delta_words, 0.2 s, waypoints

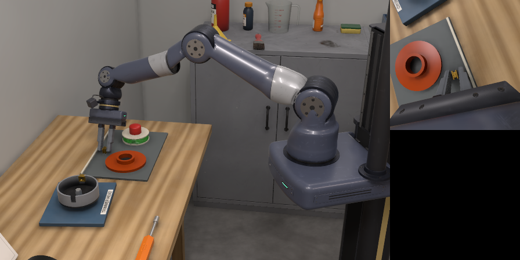R -302 838 1560, -12 89 -45, -97 0 25, 19. Base. Camera 864, -1 45 89, 100 2 0

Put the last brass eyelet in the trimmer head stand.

R right 0 ccw 1 close 19 B500499500
